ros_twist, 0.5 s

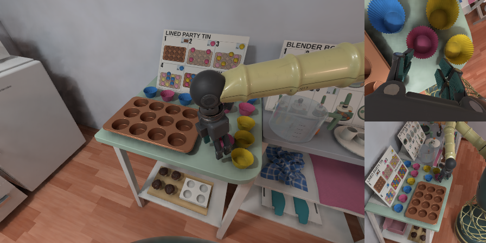R 505 -41 847, 15 -21 -97, -82 -57 0, 62. Head 9 41. Camera 133 13 1264, 74 12 -66, 16 -99 0

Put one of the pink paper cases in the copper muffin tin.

twist: {linear: {x: 0.008, y: -0.010, z: 0.052}, angular: {x: 0.00, y: 0.00, z: -0.56}}
gripper: {position: 0.080}
head: {pan: 0.00, tilt: 0.00}
